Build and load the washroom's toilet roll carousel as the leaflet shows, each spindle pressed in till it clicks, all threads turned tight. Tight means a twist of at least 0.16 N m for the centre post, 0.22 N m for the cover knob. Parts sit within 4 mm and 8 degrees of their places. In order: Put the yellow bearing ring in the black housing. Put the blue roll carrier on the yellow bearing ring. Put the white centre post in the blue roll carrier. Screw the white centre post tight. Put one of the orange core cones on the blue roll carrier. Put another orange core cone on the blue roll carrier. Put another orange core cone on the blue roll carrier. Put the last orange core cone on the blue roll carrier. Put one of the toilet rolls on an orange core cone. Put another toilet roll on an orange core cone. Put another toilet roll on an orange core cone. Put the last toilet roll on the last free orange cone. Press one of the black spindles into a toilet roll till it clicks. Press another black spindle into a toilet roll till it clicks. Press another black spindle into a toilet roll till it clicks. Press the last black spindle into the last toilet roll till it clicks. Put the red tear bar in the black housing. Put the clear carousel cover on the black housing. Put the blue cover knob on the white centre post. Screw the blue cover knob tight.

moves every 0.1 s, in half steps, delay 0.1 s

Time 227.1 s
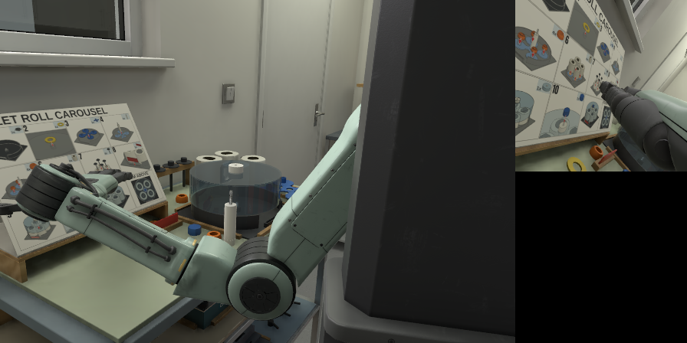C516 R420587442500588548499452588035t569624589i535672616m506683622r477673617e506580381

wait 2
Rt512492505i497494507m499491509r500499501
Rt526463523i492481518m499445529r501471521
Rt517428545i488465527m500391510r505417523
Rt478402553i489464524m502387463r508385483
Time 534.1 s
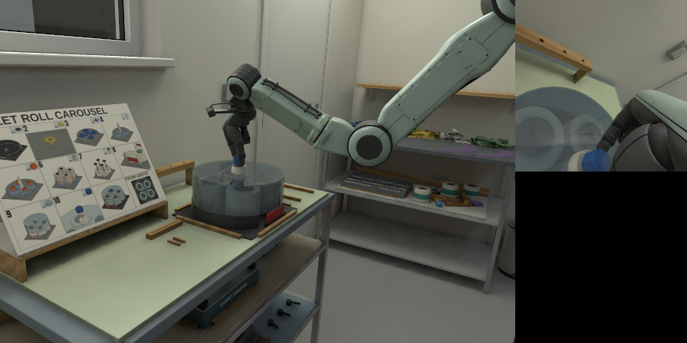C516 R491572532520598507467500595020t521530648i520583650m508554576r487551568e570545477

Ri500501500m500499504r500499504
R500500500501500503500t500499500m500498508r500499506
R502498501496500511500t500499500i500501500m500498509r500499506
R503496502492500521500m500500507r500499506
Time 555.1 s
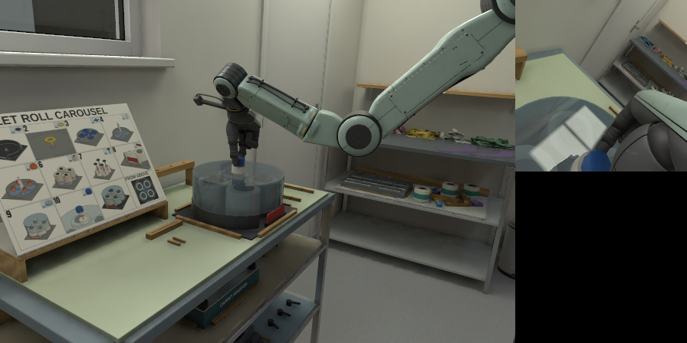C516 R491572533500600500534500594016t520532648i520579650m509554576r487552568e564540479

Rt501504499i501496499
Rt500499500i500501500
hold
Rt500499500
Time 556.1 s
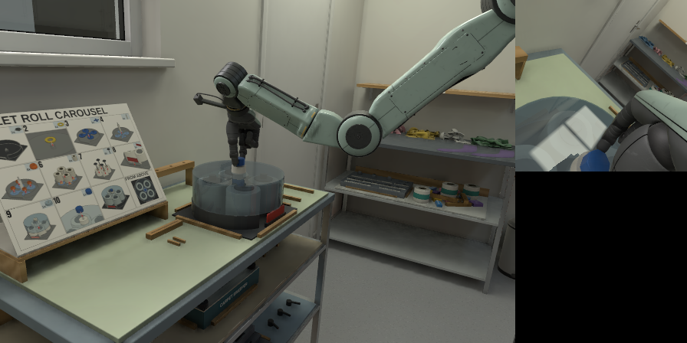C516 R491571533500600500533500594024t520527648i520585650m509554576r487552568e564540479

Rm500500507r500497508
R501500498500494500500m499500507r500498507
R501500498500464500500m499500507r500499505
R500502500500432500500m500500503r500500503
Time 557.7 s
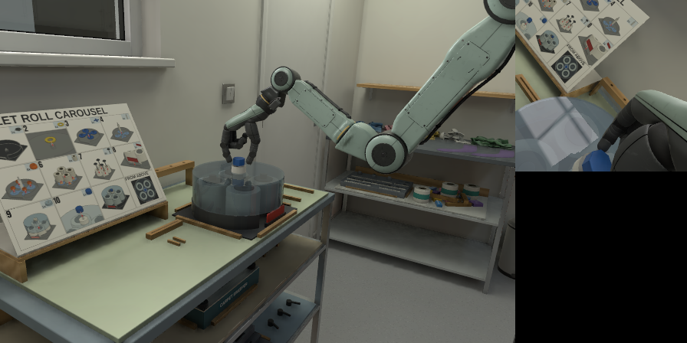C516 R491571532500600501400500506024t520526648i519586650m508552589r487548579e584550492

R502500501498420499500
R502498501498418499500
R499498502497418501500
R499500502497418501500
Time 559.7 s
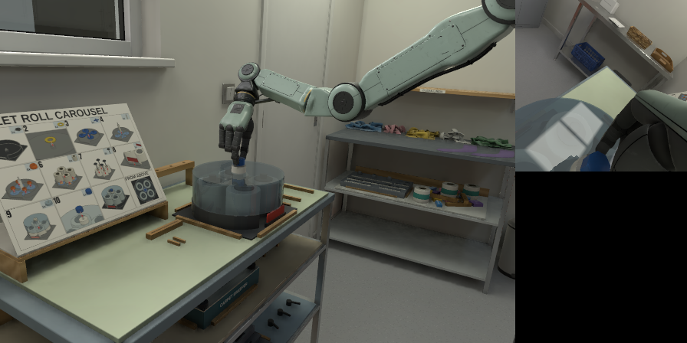C516 R491571532500600500463500407017t519529648i520578650m508552587r487549577e564524510

R500498500500540500500t502518496i503484496m500500496r500500496
R500498500500562500500i503483495m500500496r500500497
R502498501502572501500m500500496r500500497
R502500501502578501500m500500496r500501497
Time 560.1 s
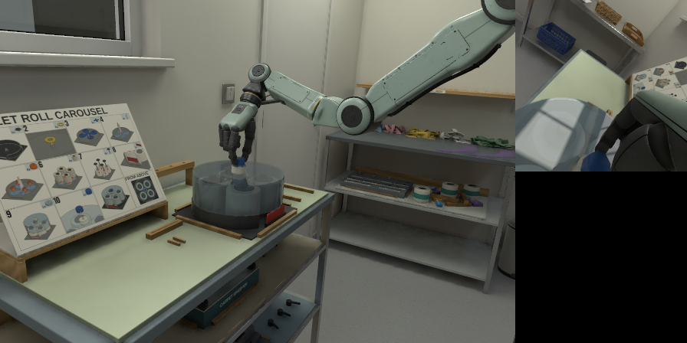C516 R491571532500600500428500430016t519530648i521578650m508553582r487549573e573536505

R500500500500582500500
R500498500500582500500m500500496r500501497
R503498499502580501500
R503498499502580501500m500501497r500501498
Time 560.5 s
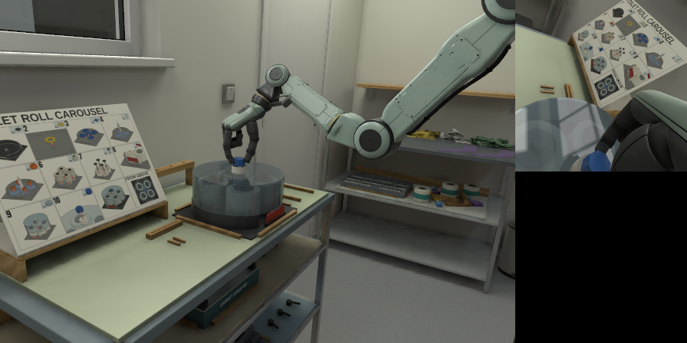C516 R491571532500600500402500478016t519531648i521578650m508553578r487550570e581546497

R503498499500578500500
R501498498500576500500m500501499r499502498
R501498498503576499500
R501498498503576499500
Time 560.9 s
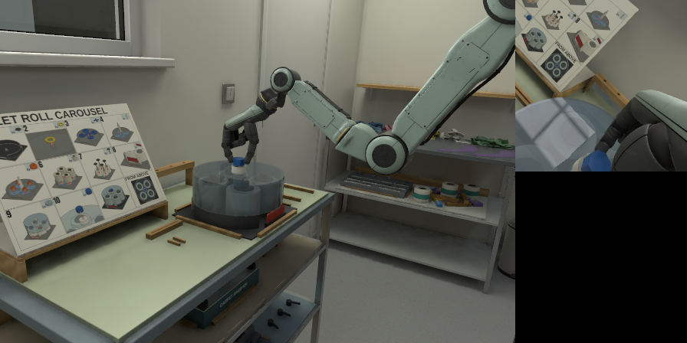C516 R491571533500600499410500544016t519531648i521579650m508554576r486552567e586553485

R501498498501574498500
R501498498501576498500
R501498498501578498500
R501498498502578497500
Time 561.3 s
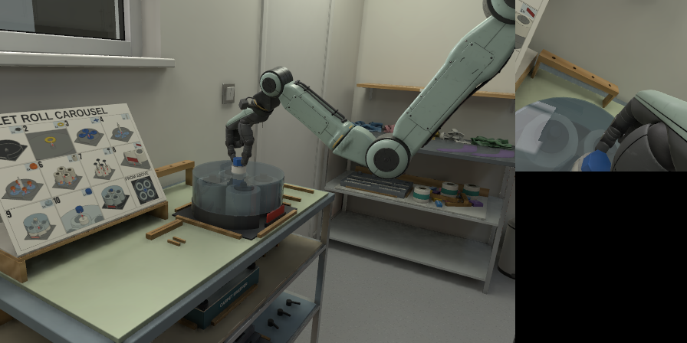C516 R491572533499600499450500586016t519531648i521579650m508554576r486552567e582552479

R501498498502578497500t504516496
R502498497501580498500
R502498497501582498500
R499498497500582496500
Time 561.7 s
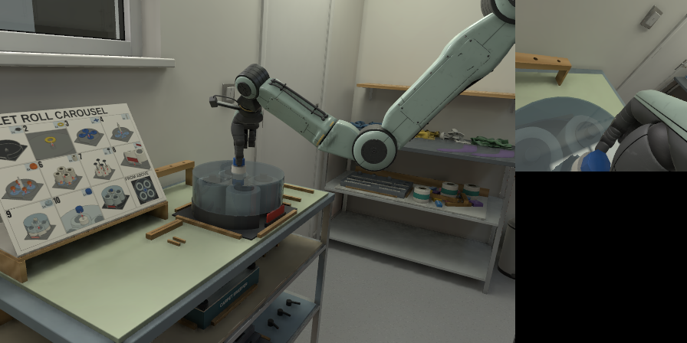C516 R491572533498600500509500600016t521531648i521579650m508554576r486552567e570545478

R499496497500556496500
hold
hold
Rt502514497i502485496
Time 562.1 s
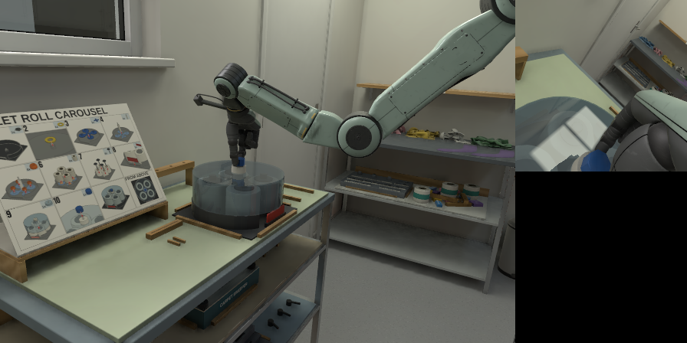C516 R491572533500600500533500594016t521531648i521579650m508554576r486552567e564540478

Rt500506499i500494499
Rt499500500i500501500
Rt500499500
hold
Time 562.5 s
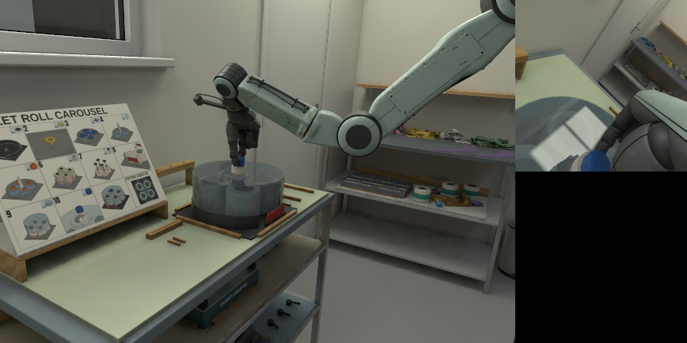C516 R491571533500600500533500594018t520530648i521581650m508554576r486552567e564540478

Rt500499500i500499500
Rt500498500i500500499
Rt500496500i500502499
Ri500503499
Rt500499500
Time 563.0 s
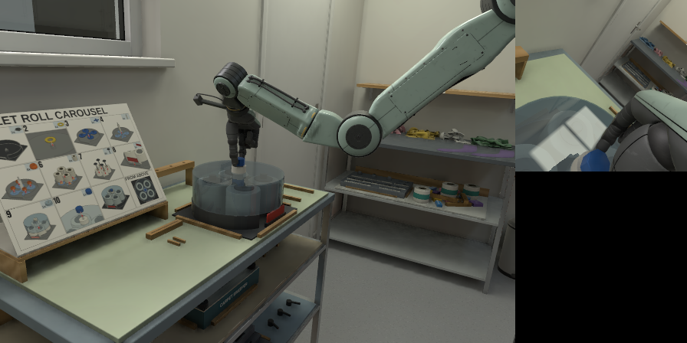C516 R491571532500600500533500595023t520527648i521584650m508554576r486552567e564540478

hold
Ri499501500m500499505r500498505
R500502500t499499500m500500507r500499506
R500502500498472499500t499499500m500500507r500499506
R501500498497436501500m500500507r501499506
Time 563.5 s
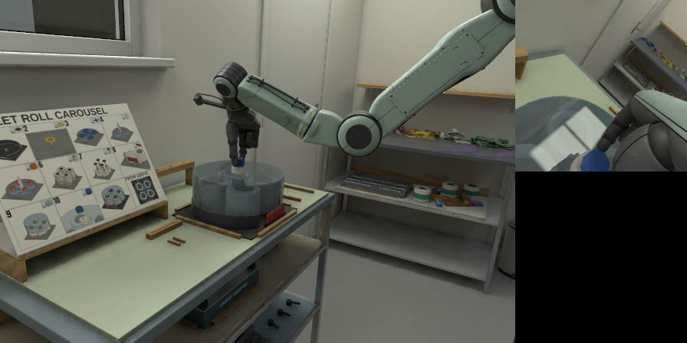C516 R491571532501600500530500595024t520527648i520586649m508553582r486551572e565541478

R503500499499420502500m500500503r501499505
R504500500501420503500m500500503r500498505
R502500501499420502500m500500503r500499503
R499500502500420500500
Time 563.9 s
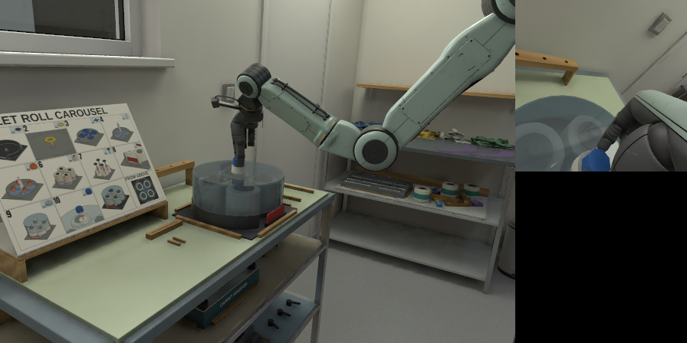C516 R491571532501600499471501596025t520526648i520586649m508553587r486549579e579551478

R499502502499422502500
R500502500499424502500m500500501
R502500501499426502500
R500498500499426502500
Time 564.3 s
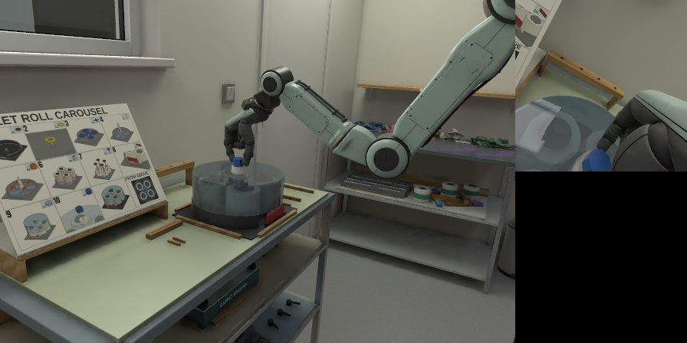C516 R491572532501600500427501568024t520526648i520586649m508553589r487549579e584553481

R500500500499424502500
R500502500497424501500
R499500502497424501500
R499500502497422501500
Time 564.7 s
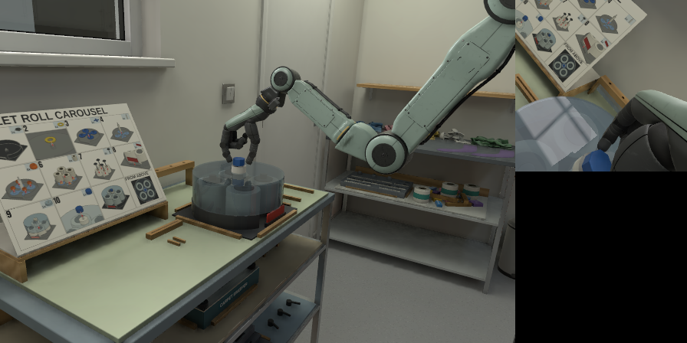C516 R491572532501600501400501509024t520526648i520586649m508553589r487549579e585550491

R500500500497420501500
R502498501497420501500
R502498501498418499500
R500500500498418499500
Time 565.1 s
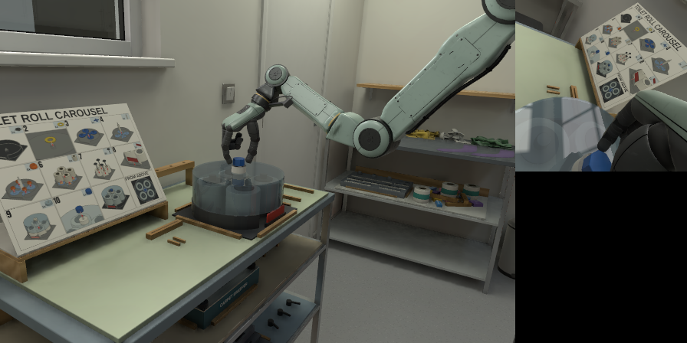C516 R491572532500600501413500450024t520526648i520586649m508553589r487549579e577540502

R499498502498422499500
R500498500498428499500
R500498500498440499500
R500498500498468499500
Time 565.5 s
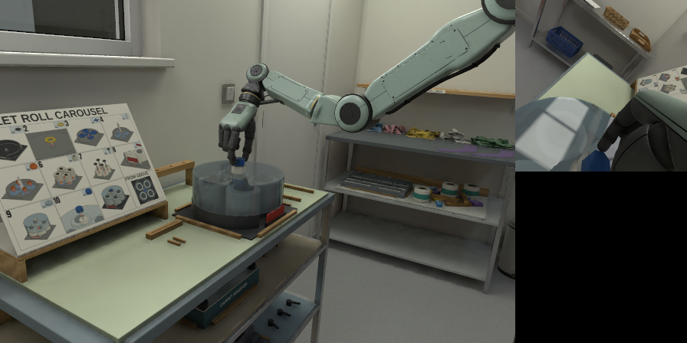C516 R491572532500600500455500411024t520526648i520586649m508553589r487549579e565526510

hold
hold
hold
Rt500502500
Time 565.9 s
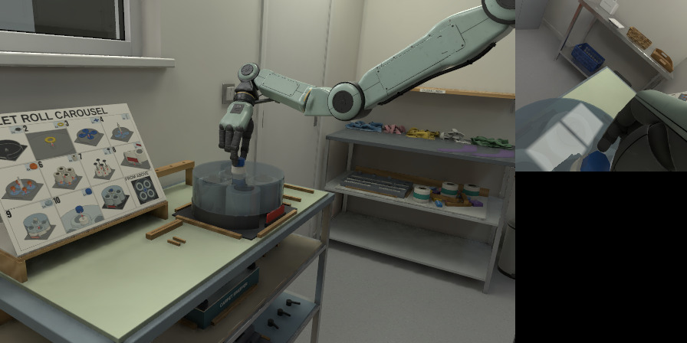C516 R491571532500600499463499407024t520526648i520586649m508553589r487549579e564524510

Rt500504500i500497500
Rt500504500
Rt500504500
Rt500498500i500497500
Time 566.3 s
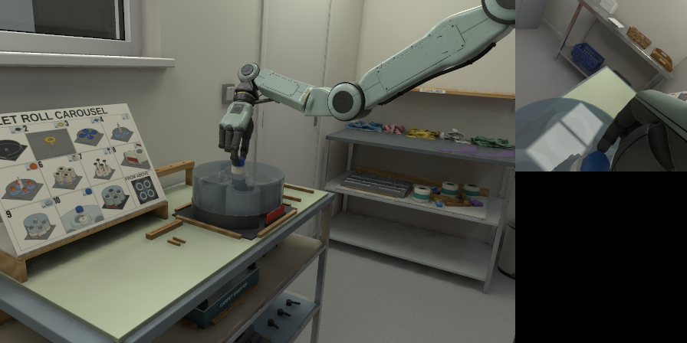C516 R491571532500600499463499407020t520529649i520583650m508553589r487549579e564524510

Rt500498500
Ri500497501
Ri500497500
Ri500496500
Ri501494500
Rt500505499i500496499
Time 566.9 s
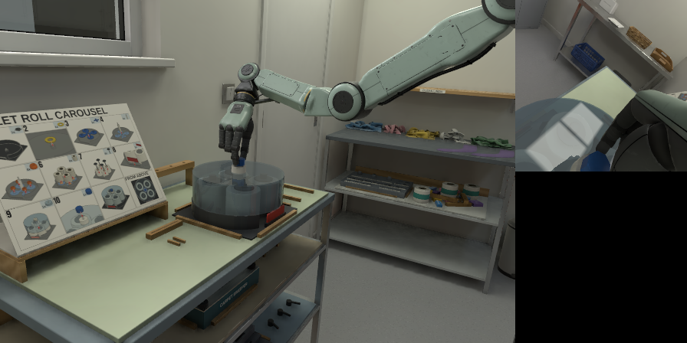C516 R491571532500600499463499407020t520527649i520579651m508553589r487549579e564524510

Rt501511498i502490497m500500497r500500497
Rt501518496i502484495m500500496r500500496
hold
R500498500500508500500t501517496i502483495m500500496r500500497
R500498500502534501500m500500496r500500497
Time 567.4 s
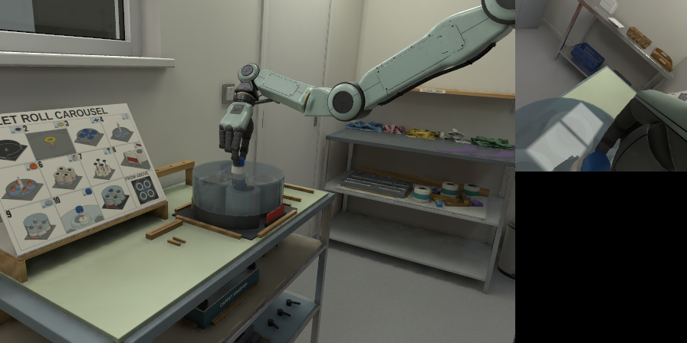C516 R491572532501600499462500407017t519530648i520578650m508553585r487549576e565525510

R500498500502558501500m500500496r500500497
R502498501500570500500m500500496r500501497
R502498501500578500500m500500496r500501497
R500498500500582500500
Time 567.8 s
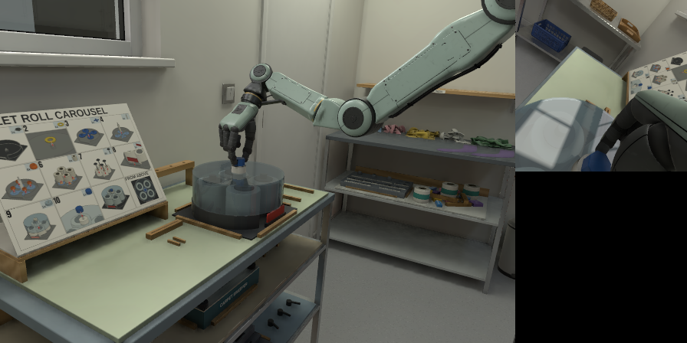C516 R491572532501600500425500434016t519530648i520578650m508553580r487549572e576539503

R502498501500582500500t503516496m500500497r500501497
R502498501502580501500
R503498499503580499500m500501498r500501498
R503498499501578498500
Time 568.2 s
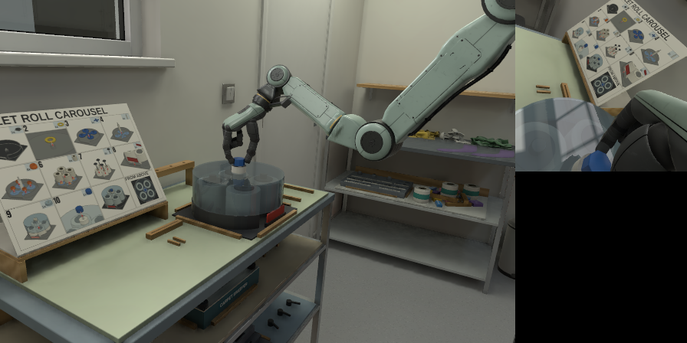C516 R491572532500600499400500490016t519531648i520578650m509553577r487550568e584550492

R501498498500576500500
R503498499503576499500
R503498499503574499500
R501498498501574498500
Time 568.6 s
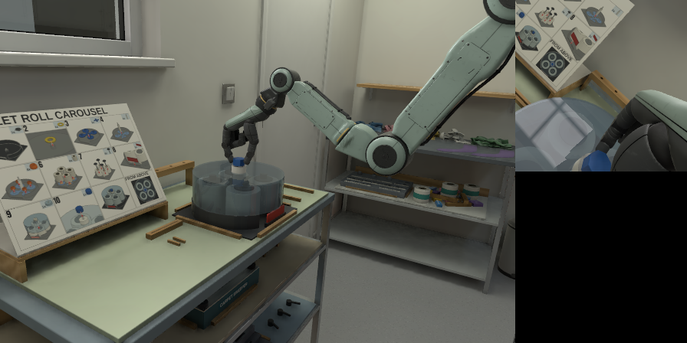C516 R491572533500600499412500548017t519531648i520579650m508554576r487551568e586553483

R502498497501576498500
R504498498502578497500
R502498497502578497500
R502498497502578497500
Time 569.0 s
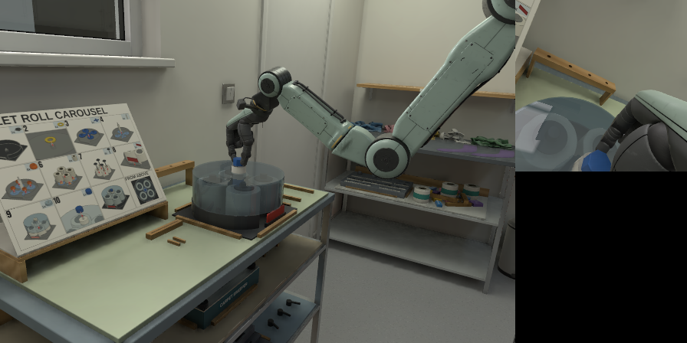C516 R491572533499600499454501589017t520531648i520579650m508554576r487551568e580551478

R502498497499580497500
R502498497499582497500
R500498496500582496500
R500496496500560496500
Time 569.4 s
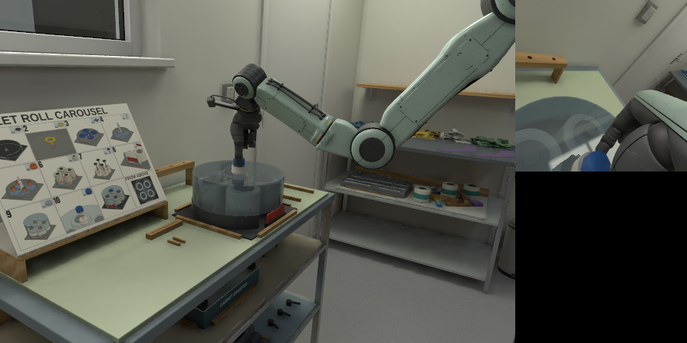C516 R491572533499600499514501599017t520531648i520579650m508554576r487551568e567543478

R500496496499528497500
hold
hold
Rt501511498i502488497r500501500
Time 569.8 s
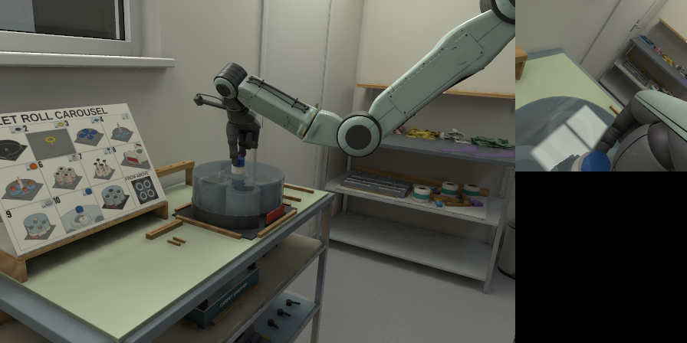C516 R491572533499600500534500594017t520531648i520579650m508554576r487551568e564540479

Rt500503499i501496499r500501500
Rt500499500i500501500r500499500
Rr500499500
Rt500499500
Rt500499500i500499500
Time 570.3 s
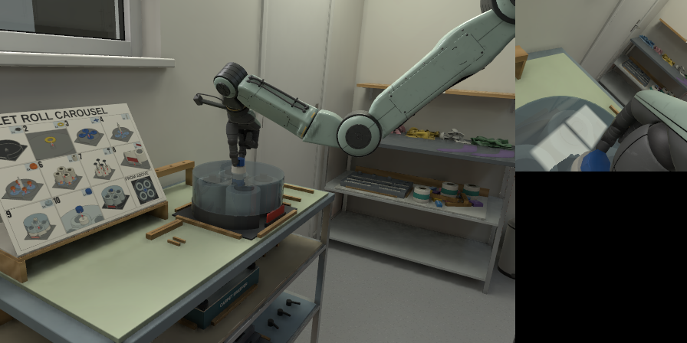C516 R491571532500600499533501594020t520530648i520582650m508554576r487551568e563540479

Rt500496500i500501499
Rt500497500i499502499
Rt500499500
hold
hold
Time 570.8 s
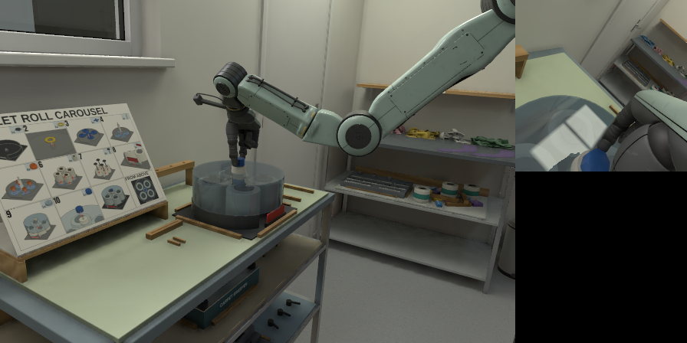C516 R491571532500600499533501594023t520527648i520585650m508554576r487551568e563540479

R502502501
R502502501502492501500i500499500
R500500500502460501500m500500501r500500501
R500500500500430500500t500499500i500501500m500499506r500499506
R502500501500420500500m500499507
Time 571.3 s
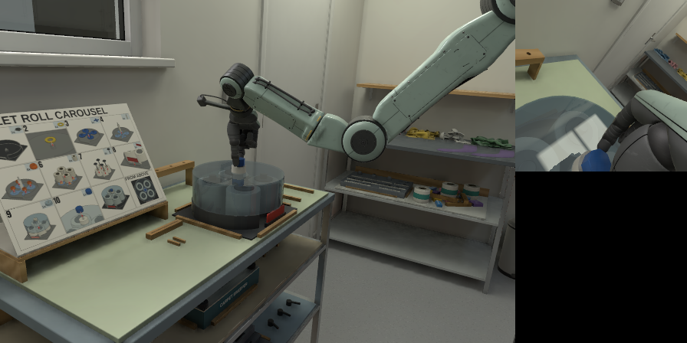C516 R491572532500600500505500600023t520527648i520584650m508554578r487550570e570545478

R502500501500418500500m500499506r500499505
R502500501500420500500m500500504r500499503
R500500500499422502500m499500505r500499504
R500502500499422502500t500499501m499500503r500499504
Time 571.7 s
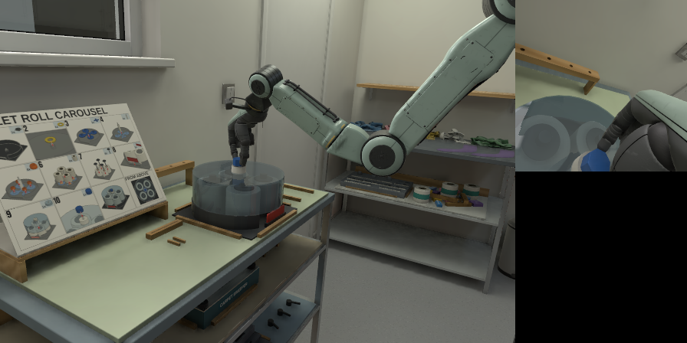C516 R491572532501600500446501584024t520527648i520586650m508553585r487549576e582552479

R502500501499422502500i500501501m500500503r500500503
R502500501499424502500m500500503r500500502
R501500503499426502500
R499502502497426501500r500500501
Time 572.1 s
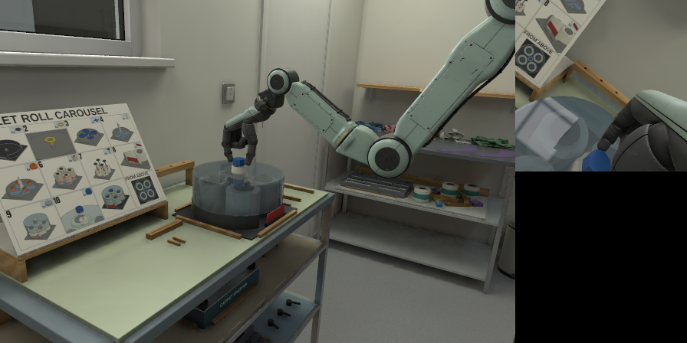C516 R491572532501600501409500540025t520526649i520587651m508552589r487548579e586553485

R499500502497426501500
R501500503497426501500
R502500501497422501500
R500498500497420501500
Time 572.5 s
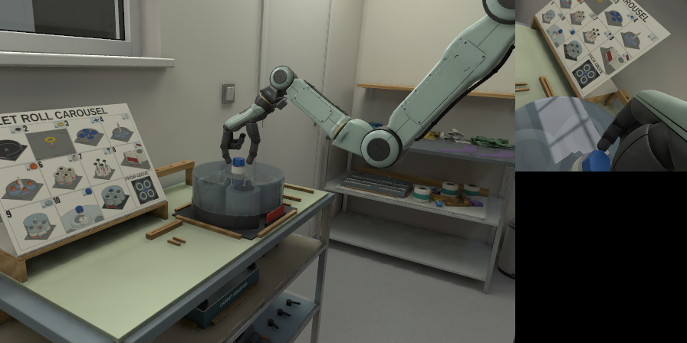C516 R491572532500600501401501483025t520526649i520587651m508552589r487548580e583548494

R499498502497418501500
R501500503498418499500
R500500500498420499500
R500498500498424499500
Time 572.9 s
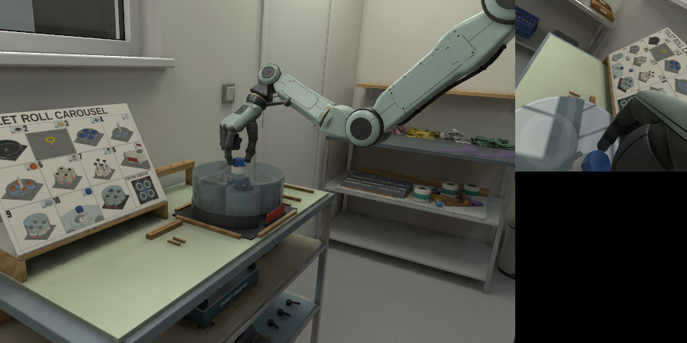C516 R491572532500600500430500428025t520526649i520587651m508552589r487548580e573536505

R500498500500428500500
R500498500500446500500
R500498500500474500500
hold
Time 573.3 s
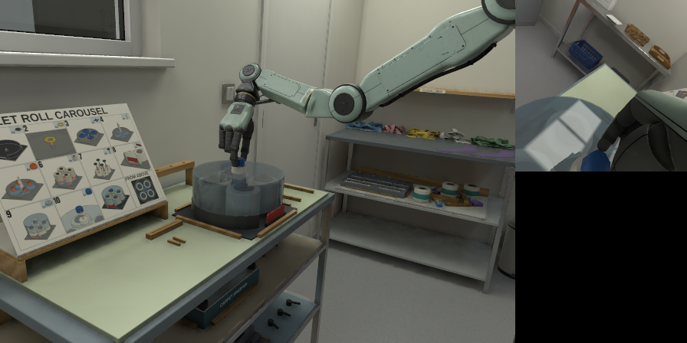C516 R491572533500600500463500407025t520526649i520587651m508552589r487548580e564524510

hold
Rt500502500i500496500
Rt499506500i500493500
Ri500493500
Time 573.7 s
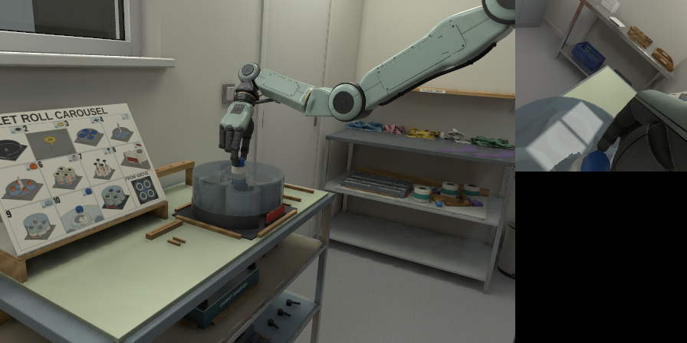C516 R491572533500600500463500407021t520528649i520584651m508552589r487548580e564524510

Rt500505500i501492500
Rt500501499i500497499
Rt500507499i501491498m500500499r500500499
Rt501514497i502486496m500500496r500500496
Rt502519495i503481494
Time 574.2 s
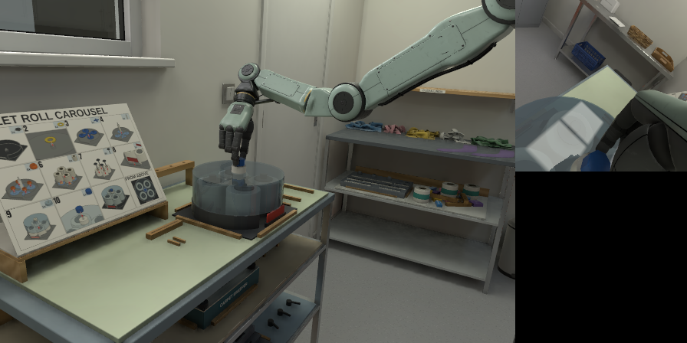C516 R491572532500600500463500407016t519531649i520579650m508552588r487548578e564525510

R500498500500502500500m500500496r500500496
R500498500500526500500t502519495i503481495m500500496r500500497
R502498501500554500500m500500496r500500497
R503498499500568500500m500500496r500501497
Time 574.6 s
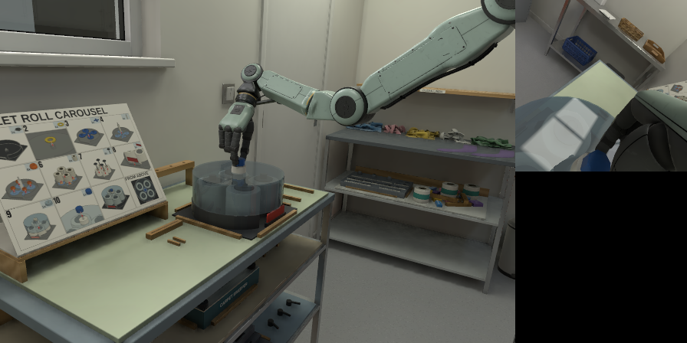C516 R491572533500600500445500417016t519531649i521579650m508553582r487548573e569531508

R503498499500576500500
R502498501500582500500m500500496r500501497
R500498500502582501500
R501498498502580501500m500501497r500501497
